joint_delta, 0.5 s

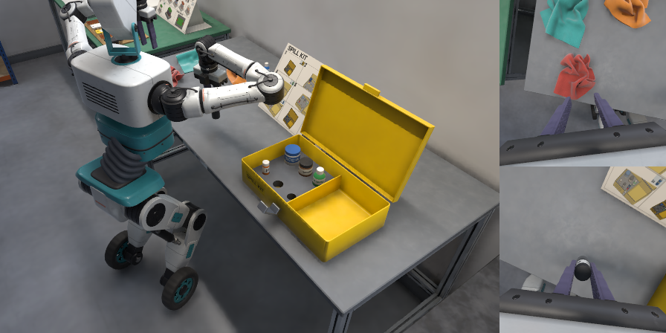R joints 99 52 -75 138 -75 101 -90, 303 -181 121, 9 0 -100, -5 -100 0, 33. L joints 117 56 -83 108 110 -109 55, 405 267 229, 9 0 -100, -1 -100 0, 56. Torso joints 254. Base. Camera -745 -1102 994, 62 44 -65, 58 -82 -1

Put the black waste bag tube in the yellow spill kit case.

R523690554489515575454494 B500500500
